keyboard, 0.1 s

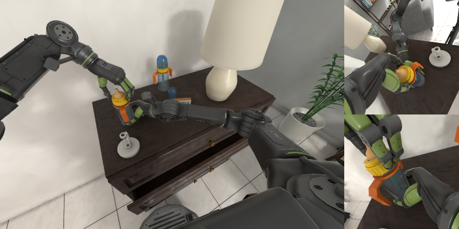R -201 432 382, -80 54 -27, -31 1 95, 52, tips 15 12 124, 24 78 125, 6 81 125, -10 43 55, -22 42 51. L -200 313 383, 1 100 1, -100 1 4, 55, tips 17 -11 124, 23 -81 125, 7 -81 125, -10 -43 56, -22 -42 51. Base. Camera 456, 0 73 68, 100 0 0

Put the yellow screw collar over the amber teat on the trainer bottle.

R> x15 L> q3 z15 thumb -1 4 -1 index 0 -6 0 middle 0 -5 0 ring 0 1 2
